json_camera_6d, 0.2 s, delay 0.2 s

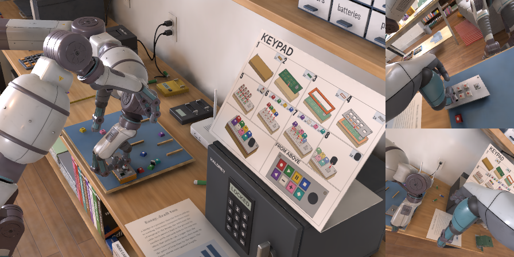R -173 -23 1214, -1 82 57, 92 -22 34, 119, tips 21 -14 152, 30 130 154, 6 130 155. L -240 131 1488, 8 77 63, 78 -44 44, 8, tips 24 -38 133, 26 -79 135, 8 -54 92. Camera 1018, 1 -82 -57
{"right": {"position": [-0.173, -0.023, 1.214], "rotation": [-0.401, -0.529, 0.748, 0.916, -0.219, 0.336], "gripper": 0.119, "thumb": [0.021, -0.014, 0.152], "index": [0.030, 0.130, 0.154], "middle": [0.006, 0.130, 0.155]}, "left": {"position": [-0.240, 0.131, 1.488], "rotation": [-0.618, -0.458, 0.639, 0.782, -0.438, 0.443], "gripper": 0.008, "thumb": [0.024, -0.038, 0.133], "index": [0.026, -0.079, 0.135], "middle": [0.008, -0.054, 0.092]}}

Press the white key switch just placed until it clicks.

{"right": {"position": [-0.172, -0.023, 1.214], "rotation": [-0.401, -0.528, 0.748, 0.916, -0.219, 0.336], "gripper": 0.119, "thumb": [0.021, -0.014, 0.152], "index": [0.030, 0.130, 0.154], "middle": [0.006, 0.130, 0.155]}, "left": {"position": [-0.240, 0.140, 1.495], "rotation": [-0.618, -0.459, 0.638, 0.783, -0.434, 0.446], "gripper": 0.009, "thumb": [0.024, -0.038, 0.133], "index": [0.026, -0.079, 0.135], "middle": [0.008, -0.054, 0.093]}}
